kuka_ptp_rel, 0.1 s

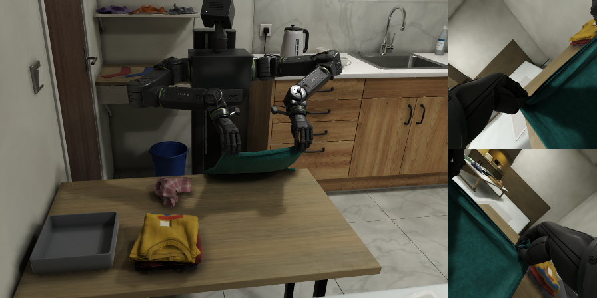R joints 87 31 -86 98 36 -62 67, 641 -46 933, 35 7 -94, 92 19 35, 0, tips 14 43 100, 20 50 105, 3 47 104, -10 43 103, -23 45 92. L joints 111 45 -119 103 41 -45 81, 641 175 934, 35 -4 -94, -93 9 -35, 0, tips 10 -47 99, 20 -44 104, 3 -52 107, -10 -42 102, -23 -44 92. Torso joints 610. Base. Camera 1795 -294 1489, -89 17 -42, 17 98 2

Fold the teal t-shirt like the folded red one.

R: PTP_REL {A1 -0.63, A2 -1.59, A3 -0.13, A4 -3.32, A5 0.32, A6 0.69, A7 -0.57}
L: PTP_REL {A1 -1.36, A2 -1.59, A3 -0.05, A4 -3.01, A5 0.87, A6 0.91, A7 -0.70}
L: GRIP(0.5)
